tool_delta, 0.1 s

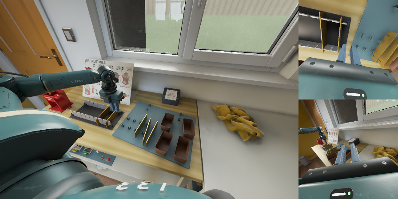R 410 265 133, -49 0 87, 87 0 49, 16. L -188 419 436, 0 100 1, 94 0 -35, 14. Base. Head 31 39. Camera 1326, 0 63 78, 100 0 0

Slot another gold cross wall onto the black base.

R500500500 L500557500500500503500 B500500500 E499500
